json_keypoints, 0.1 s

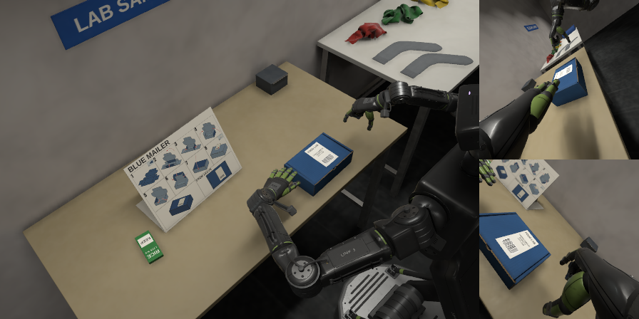R 494 -174 1014, 7 3 -100, 93 36 8, 57, tips 15 -2 124, 15 96 126, 6 43 75, -10 40 66, -21 39 59. L 479 262 954, 10 -25 -96, -34 90 -27, 30, tips 56 -104 75, 27 -144 97, 4 -153 102, -17 -144 98, -40 -123 85. Base. Camera -123 899 2186, 52 -40 -76, -66 -75 -7
{"right": {"points": [485.0, -178.1, 1133.9, 458.0, -187.7, 1011.2, 529.5, -160.3, 1017.4], "thumb": [14.7, -2.1, 124.2], "index": [15.1, 96.2, 125.5], "middle": [6.4, 43.3, 74.6], "ring": [-9.8, 40.2, 66.3], "little": [-21.4, 38.9, 59.3]}, "left": {"points": [467.6, 292.1, 1069.9, 470.7, 284.3, 947.6, 487.6, 239.5, 961.0], "thumb": [55.6, -103.8, 74.7], "index": [26.8, -143.8, 96.7], "middle": [4.3, -153.3, 101.9], "ring": [-17.1, -144.2, 97.6], "little": [-39.8, -122.6, 84.6]}, "base": [0.0, 0.0, 0.000]}

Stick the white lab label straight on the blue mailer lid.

{"right": {"points": [475.7, -205.1, 1148.3, 450.6, -216.4, 1025.3, 520.7, -185.2, 1032.2], "thumb": [14.7, -2.5, 124.4], "index": [15.0, 96.9, 124.7], "middle": [6.1, 43.9, 74.0], "ring": [-9.9, 40.3, 65.5], "little": [-21.2, 38.8, 59.5]}, "left": {"points": [455.6, 310.9, 1078.6, 457.9, 304.6, 956.3, 476.8, 260.4, 969.0], "thumb": [55.5, -104.1, 75.0], "index": [26.8, -143.3, 97.2], "middle": [4.4, -153.3, 101.8], "ring": [-17.1, -145.2, 97.1], "little": [-39.9, -122.6, 84.6]}, "base": [-0.1, 0.0, 0.000]}
